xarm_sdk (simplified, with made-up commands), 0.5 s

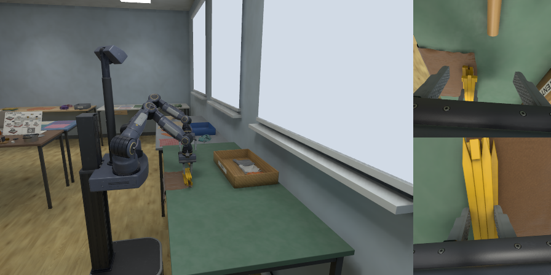R 433 -44 53, 0 0 -100, -100 0 0, 35. L 464 170 141, 0 -39 -92, 100 1 -1, 100. Base. Camera 260 -1587 688, 19 95 -25, 98 -19 0
right.set_servo_cartesian([433.3, -44.4, 53.1, -179.9, -0.1, -90.2])
right.set_gripper_position(273)
left.set_servo_cartesian([463.8, 170.4, 141.4, -179.6, 22.9, 90.7])
left.set_gripper_position(773)
base.move(0.0, 0.0, 0.0)

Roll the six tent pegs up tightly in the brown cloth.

right.set_servo_cartesian([383.2, -43.2, 50.6, -179.9, -0.1, -89.8])
right.set_gripper_position(235)
